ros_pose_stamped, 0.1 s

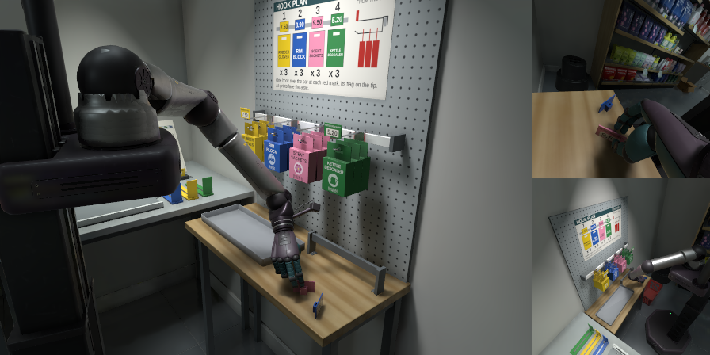R 459 73 37, 18 -22 -96, -47 -88 12, 16, tips 15 31 124, 23 62 125, 6 62 125, -10 40 66, -21 39 59. Base. Camera 84 -668 606, 34 89 -31, 93 -35 0
pose: {position: {x: 0.4592, y: 0.0729, z: 0.0374}, orientation: {x: 0.962, y: -0.232, z: 0.115, w: 0.088}}
gripper: {position: 0.0160}
thumb: {thumb_x: 0.0148, thumb_y: 0.0312, thumb_z: 0.1242}
index: {index_x: 0.0234, index_y: 0.0622, index_z: 0.1254}
middle: {middle_x: 0.0061, middle_y: 0.0624, middle_z: 0.1249}
ring: {ring_x: -0.0096, ring_y: 0.0402, ring_z: 0.0663}
little: {little_x: -0.0215, little_y: 0.0388, little_z: 0.0594}
base: {forward: 0.0000, left: 0.0000, turn_left: 0.000}

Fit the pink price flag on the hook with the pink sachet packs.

pose: {position: {x: 0.4585, y: 0.0732, z: 0.0336}, orientation: {x: 0.962, y: -0.232, z: 0.115, w: 0.087}}
thumb: {thumb_x: 0.0148, thumb_y: 0.0310, thumb_z: 0.1242}
index: {index_x: 0.0234, index_y: 0.0621, index_z: 0.1254}
middle: {middle_x: 0.0061, middle_y: 0.0626, middle_z: 0.1251}
ring: {ring_x: -0.0097, ring_y: 0.0404, ring_z: 0.0657}
little: {little_x: -0.0213, little_y: 0.0388, little_z: 0.0595}
base: {forward: -0.0001, left: 0.0001, turn_left: 0.000}
